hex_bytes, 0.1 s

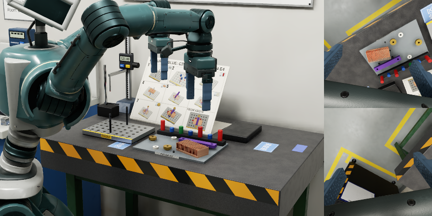R 97 337 1276, 0 100 0, -28 0 96, 110. L -9 336 1635, 0 100 0, -28 0 96, 110. Base. Camera 659, 0 27 96, 100 0 0

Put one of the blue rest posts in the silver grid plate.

8008008008008008000008008008008008008000008657E079E
